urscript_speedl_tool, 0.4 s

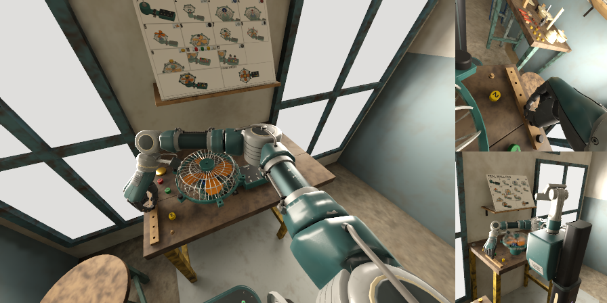R -266 469 265, 0 100 1, -48 1 -88, 1, tips 15 35 124, 17 58 125, 7 44 67, -10 40 60, -21 40 54. Base. Head -21 43. Camera 499, -1 66 75, 100 2 0

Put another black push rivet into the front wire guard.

speedl(in_tool([0.007, -0.003, 0.003, 0.00, 0.00, 0.00]), a=5)
rq_move(255)
set_thumb([0.000, 0.000, 0.000])
set_index([0.000, 0.000, 0.000])
set_middle([0.000, 0.000, -0.008])
set_ring([0.000, 0.003, -0.004])
set_little([-0.002, 0.001, -0.007])
set_base([0.000, 0.000, 0.000])
set_head([0.00, 0.00])
